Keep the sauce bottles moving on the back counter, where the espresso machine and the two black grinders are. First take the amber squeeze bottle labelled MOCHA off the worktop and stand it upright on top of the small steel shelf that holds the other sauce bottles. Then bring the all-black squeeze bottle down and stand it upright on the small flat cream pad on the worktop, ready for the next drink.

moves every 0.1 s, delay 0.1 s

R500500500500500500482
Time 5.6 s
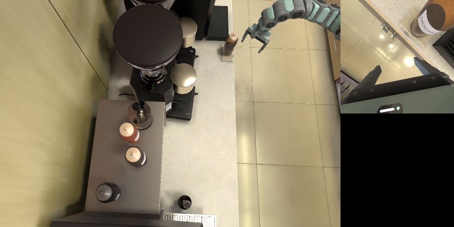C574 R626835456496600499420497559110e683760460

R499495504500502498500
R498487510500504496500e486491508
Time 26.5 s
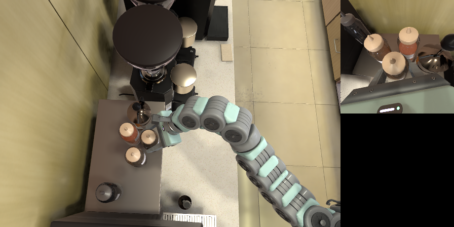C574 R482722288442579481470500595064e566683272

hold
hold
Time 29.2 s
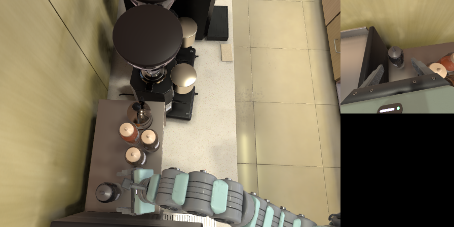C574 R464702246439579496494500600092e554672233

Re501498497
hold
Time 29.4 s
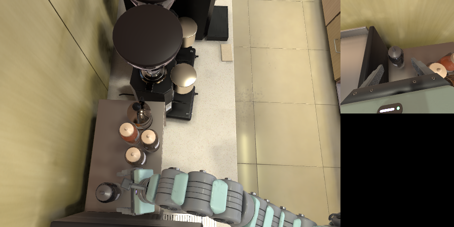C574 R464702246439579496494500600092e554672233

hold
R495506499
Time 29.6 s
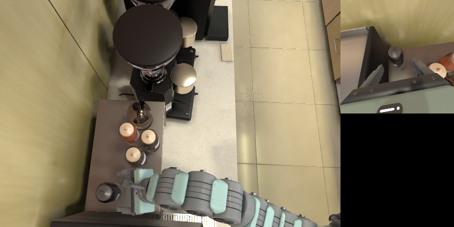C574 R464702246439579496494500600092e554671233

R489512499
R484519499
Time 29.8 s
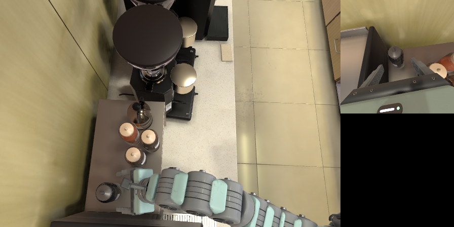C574 R463704245439579496494500600092e553672232

R480523500
R479524499
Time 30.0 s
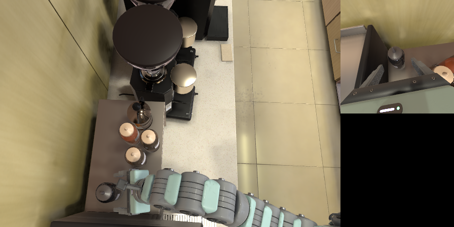C574 R459708245439579496494500600092e551672232

R479521499
R482518500e492506504
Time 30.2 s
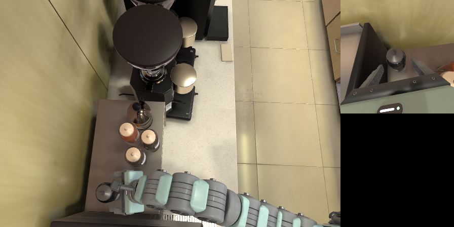C574 R455713245439579496493500600092e550672232

R485516500e493512505
R489514500e494509505
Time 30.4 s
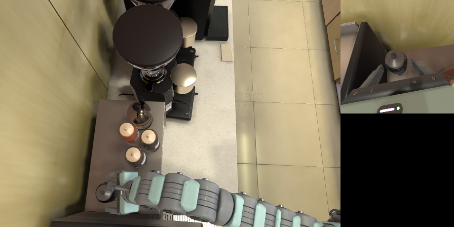C574 R451718245439579496494500600092e547673234

R490508500e497501503
R495505501
